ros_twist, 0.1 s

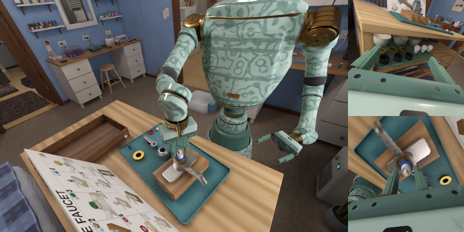R 565 -90 144, 0 0 -100, 74 -68 0, 34. L 270 210 -26, 74 -67 -7, -67 -74 6, 110. Base. Camera 867 89 567, -67 -42 -61, -47 88 -8

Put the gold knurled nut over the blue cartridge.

right_twist: {linear: {x: 0.007, y: -0.077, z: 0.152}, angular: {x: 0.00, y: -0.02, z: -0.70}}
right_gripper: {position: 0.037}
left_twist: {linear: {x: 0.000, y: 0.000, z: 0.000}, angular: {x: 0.00, y: 0.00, z: 0.00}}
left_gripper: {position: 0.110}
cmd_vel: {linear: {x: 0.000, y: 0.000}, angular: {z: 0.00}}
